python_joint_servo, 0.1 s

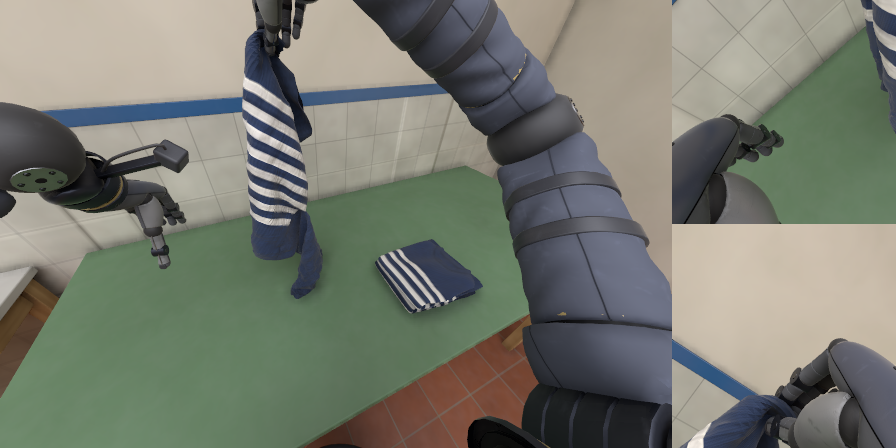R joints 115 30 -64 99 -132 85 -122, 583 -79 537, 67 9 -74, 74 7 67, 0, tips 15 40 125, 20 57 127, 3 54 126, -13 47 122, -27 49 109. L joints 99 44 -71 117 72 -98 68, 506 148 266, 0 0 -100, -100 0 0, 96, tips 15 12 123, 21 -106 124, 4 -106 125, -13 -107 122, -28 -104 102. Torso joints 608. Head -19 39. Camera 131 -28 531, 74 -26 -62, -33 -94 0
right.servo_j([2.002, 0.519, -1.111, 1.736, -2.309, 1.491, -2.133])
right.gripper.move(0.000)
right.move_thumb(0.015, 0.040, 0.125)
right.move_index(0.020, 0.057, 0.127)
right.move_middle(0.003, 0.054, 0.126)
right.move_ring(-0.013, 0.047, 0.122)
right.move_little(-0.027, 0.049, 0.109)
left.servo_j([1.724, 0.772, -1.236, 2.039, 1.251, -1.704, 1.185])
left.gripper.move(0.096)
left.move_thumb(0.015, 0.012, 0.123)
left.move_index(0.021, -0.106, 0.124)
left.move_middle(0.004, -0.106, 0.125)
left.move_ring(-0.013, -0.107, 0.122)
left.move_little(-0.028, -0.104, 0.102)
torso.move(0.608)
head.move(-0.338, 0.674)

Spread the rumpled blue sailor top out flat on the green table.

right.servo_j([2.029, 0.511, -1.101, 1.694, -2.361, 1.411, -2.162])
right.move_thumb(0.019, 0.076, 0.107)
right.move_index(0.019, 0.034, 0.117)
right.move_middle(0.005, 0.043, 0.120)
right.move_ring(-0.012, 0.047, 0.122)
